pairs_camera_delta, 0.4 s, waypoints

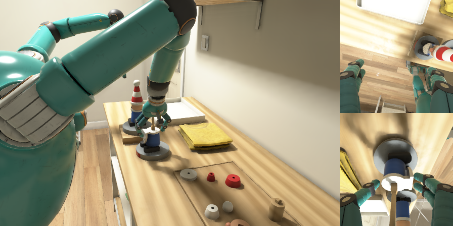R -67 65 946, -14 73 67, -93 13 -33, 70, tips 0 -43 145, 12 44 147, -12 44 147. L -239 -192 1152, -3 93 36, 52 32 -80, 126, tips 0 75 145, 12 -74 147, -12 -74 147. Base. Camera 499, 3 -93 -35

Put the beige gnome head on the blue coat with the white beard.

R: position x=+3 y=-7 z=-9 rotation rx=-0.2 ry=+0.0 rz=+0.0 grip=+2 thumb thumb_x=+0 thumb_y=-2 thumb_z=+0 index index_x=+0 index_y=+1 index_z=+0 middle middle_x=+0 middle_y=+0 middle_z=+0
